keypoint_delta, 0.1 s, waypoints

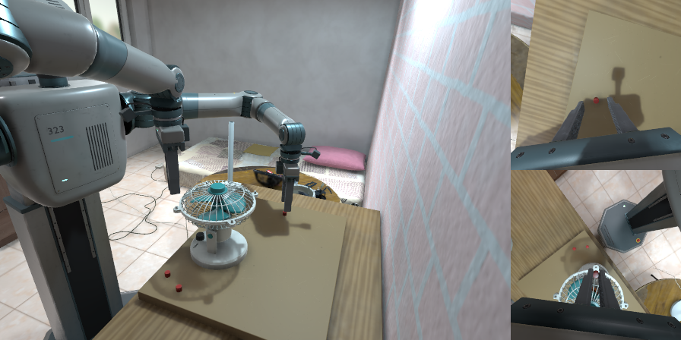R -195 348 652, 0 100 0, -41 0 91, 14. L 127 533 900, 0 100 0, 5 0 -100, 56. Base. Camera 611, 1 41 91, 100 -3 0

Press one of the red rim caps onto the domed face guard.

R501504501494500513505500488 L500500500
